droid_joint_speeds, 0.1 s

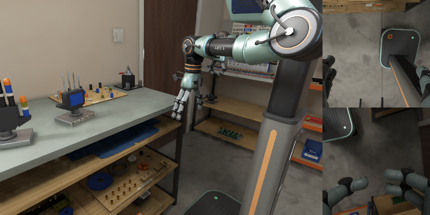R joints -7 24 117 24 -104 20, 381 -323 981, 5 0 -100, 99 -15 5, 22, tips 0 -20 130, 12 19 130, -12 19 130. L joints -53 15 141 9 -88 102, 150 261 952, 0 0 -100, 0 -100 0, 126, tips 0 75 145, 12 -74 147, -12 -74 147. Torso joints 891. Base. Camera -260 835 1226, 65 -67 -36, -71 -71 4

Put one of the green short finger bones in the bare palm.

[0.00, -0.01, 0.00, -0.01, -0.01, 0.00, 0.83, 0.000, 0.000, 0.000, 0.000, 0.000, 0.000, 0.000, 0.000, 0.000, 0.00, 0.02, 0.00, 0.01, 0.01, 0.02, 0.00, 0.000, 0.000, 0.000, 0.000, 0.000, 0.000, 0.000, 0.000, 0.000, 0.000, 0.031, -0.044, 0.49]
